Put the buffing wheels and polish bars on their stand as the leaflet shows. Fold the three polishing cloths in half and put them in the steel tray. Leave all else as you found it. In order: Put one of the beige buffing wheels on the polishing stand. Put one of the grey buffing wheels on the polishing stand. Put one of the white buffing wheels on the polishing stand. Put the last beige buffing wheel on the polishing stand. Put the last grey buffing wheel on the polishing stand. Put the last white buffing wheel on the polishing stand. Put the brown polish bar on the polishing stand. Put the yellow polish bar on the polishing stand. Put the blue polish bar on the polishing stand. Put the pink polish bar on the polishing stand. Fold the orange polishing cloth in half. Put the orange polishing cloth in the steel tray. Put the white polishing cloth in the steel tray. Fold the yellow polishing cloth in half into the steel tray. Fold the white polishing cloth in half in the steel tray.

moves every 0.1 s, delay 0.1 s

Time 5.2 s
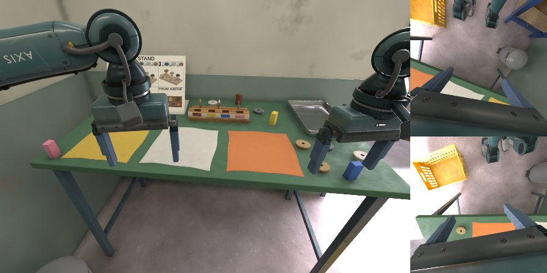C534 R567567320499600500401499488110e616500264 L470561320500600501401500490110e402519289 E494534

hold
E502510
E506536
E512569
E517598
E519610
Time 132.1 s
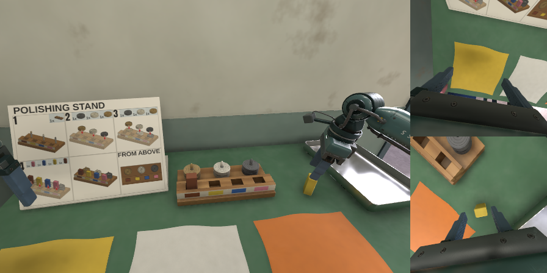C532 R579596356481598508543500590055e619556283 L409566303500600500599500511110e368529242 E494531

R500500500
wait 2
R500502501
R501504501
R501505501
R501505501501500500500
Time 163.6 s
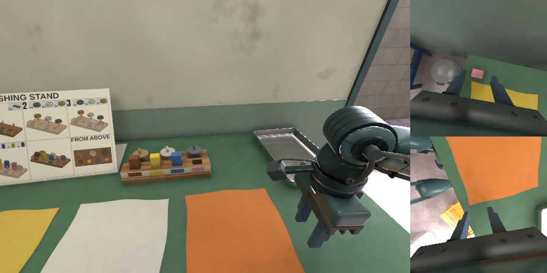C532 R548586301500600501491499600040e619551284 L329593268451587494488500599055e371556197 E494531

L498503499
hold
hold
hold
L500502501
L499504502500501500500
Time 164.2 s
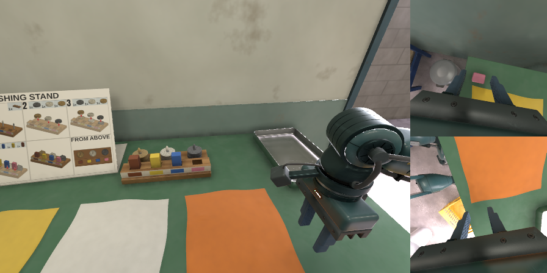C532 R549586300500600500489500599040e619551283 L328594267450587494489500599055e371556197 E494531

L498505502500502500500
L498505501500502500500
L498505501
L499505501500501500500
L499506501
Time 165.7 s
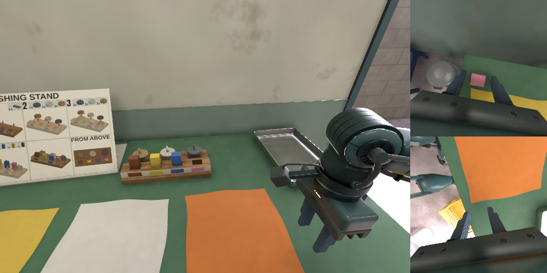C532 R549586301500600500489500599040e619551283 L327603268450587496492500600055e372557197 E494531

L500505500
L500506500
L500505500
hold
hold
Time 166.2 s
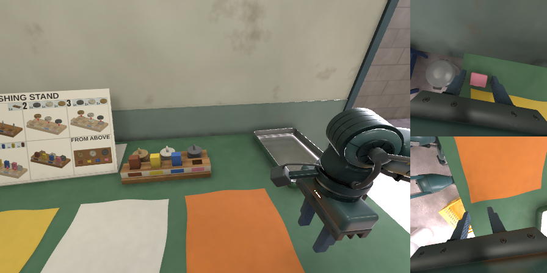C532 R549586301500600500489500599040e619551283 L327606268450587496492500600055e372557197 E494531

L500500500500500500493
hold
L500500500500500500493
hold
L500500500500500500493
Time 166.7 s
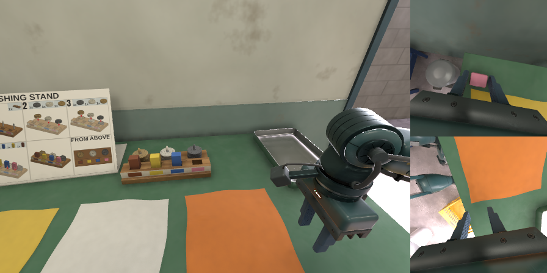C532 R549586301500600500489500599040e619551283 L327606268450587496492500600043e372557197 E494531

hold
L500500500500500500493
hold
L500500500500500500493
hold
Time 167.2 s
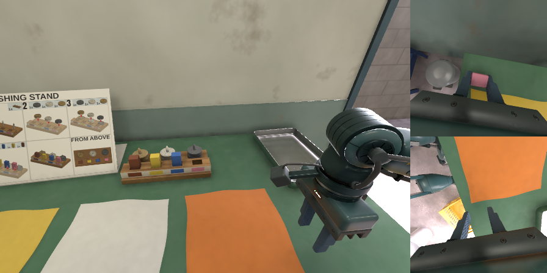C532 R549586301500600500489500599040e619551283 L327606268450587496492500600032e372557197 E494531

hold
L500500500500500500504
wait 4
L500490500
L501479501
L505469503500502499500e499500503
L512464507500504500500e499502503
L523468513500508500500
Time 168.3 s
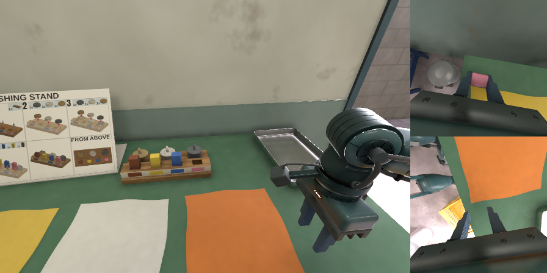C532 R549586301500600500489500599040e619551283 L329594270450587498495500600032e371557197 E494531

L533475519500512500500
L538482521499514500500
L540486522500514500500
L542491524500514500500e495497514
L542497525500513499500
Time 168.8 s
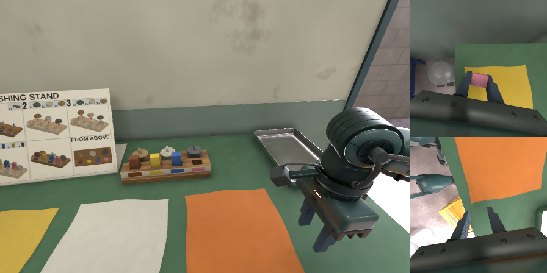C532 R549586301500600500489500599040e619551283 L349585281451586509519500598032e369554202 E494531

L542500525500512499500
L543501524500512499500
L543501525500512500500
L542501525500512500500
L543500525500512500500
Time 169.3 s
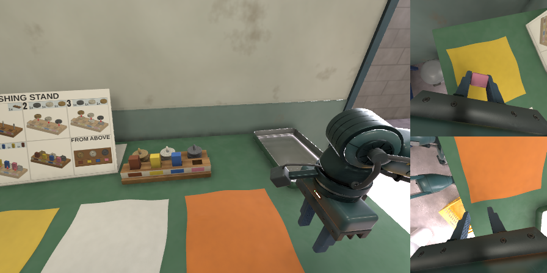C532 R549587300500600500489500599040e619551283 L372585294454587520540501592032e366547215 E494531

L543500524500512499500
L543501525501512499500
L543501526501512499500
L543500525500512500500
L543500525500512500500e509479545
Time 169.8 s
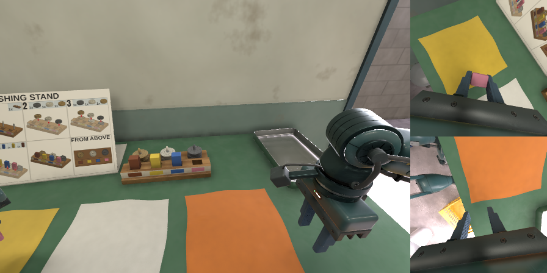C532 R549587301500600500489500599040e619551283 L395586307460587529559500581032e365538235 E494531

L544501525500512500500e511479544
L543500525500512500500e513482542
L543501524500512499500e517487542
L543500524500512499500e519487540
L544501525501512499500e523489540
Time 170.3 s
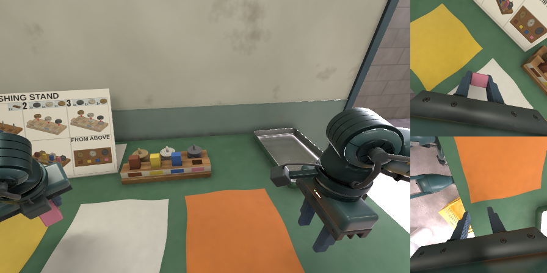C532 R549586301500600500489500599040e619551283 L418586320467587537575500566032e373529259 E494531

L544500525501512500500e524491538
L543500525500512500500e526493536
L543500524500512500500e526494533
L543501524500512500500e527496531
L544501524500512499500e529497529
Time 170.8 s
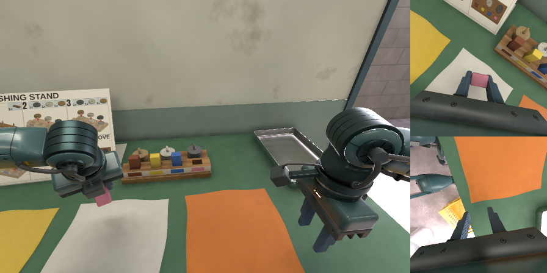C532 R549586301500600500489500599040e619551283 L441586333475587543588501548032e387525278 E494531

L544501524501512499500e529498526
L544500524501512500500
L543500524500512500500
L544500524500512500500
L544500525501512499500
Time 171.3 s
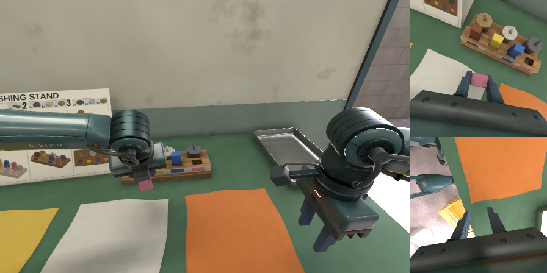C532 R549586301500600500489500599040e619551283 L464587346486587547596501528032e404525291 E494531

L543501524501512499500
L540502527500510500500e534503516
L536504531500507500500
L530506535501504500500
L526508538
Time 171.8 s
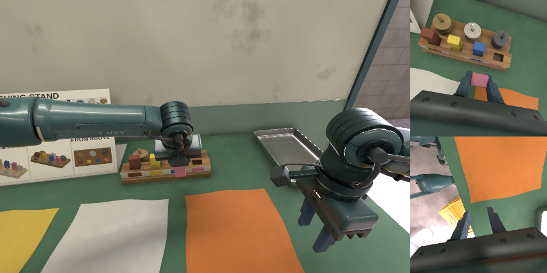C532 R549586301500600500489500599040e619551283 L485589361493587549599500513032e422529300 E494531

L519507532
L514505523
L507502513
hold
hold
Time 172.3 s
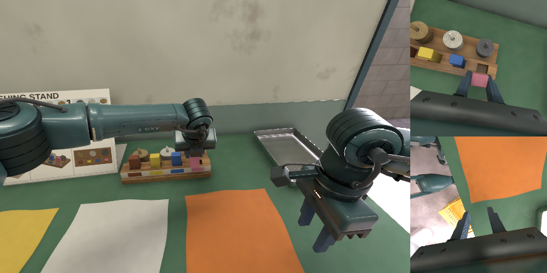C532 R549586301500600500489500599040e619551283 L491591371493587549599500513032e433533303 E494531

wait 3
L499499500
hold
hold
L500500500
hold
L500500501
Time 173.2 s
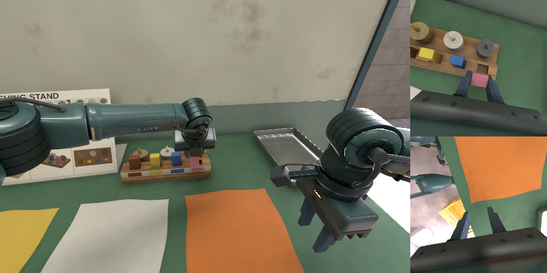C532 R549586301500600500489500599040e619551283 L491591371493587550599500513032e432533303 E494531

L501500503
L502501506
L503501511
L503501514
L504501515500501499500
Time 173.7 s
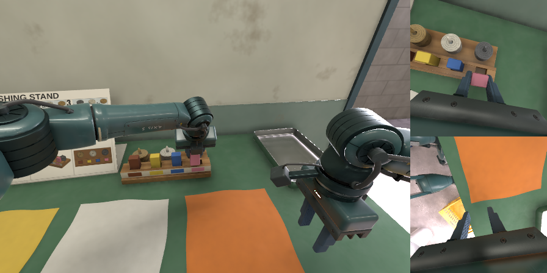C532 R549586301500600500489500599040e619551283 L492591376493587549599500513032e436534303 E494531

L504502514
L503503510
L501504505
L500503502
hold
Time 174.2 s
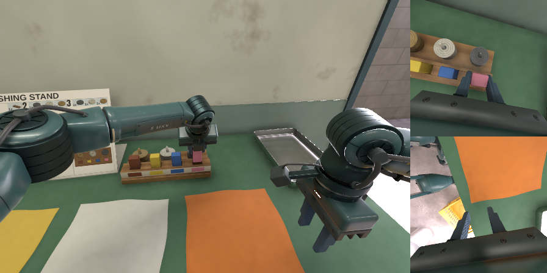C532 R549586301500600500489500599040e619551283 L493593380495587549599499512032e439537304 E494531

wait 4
L500501500
L500503500
L500504499
L500504499
L500504500
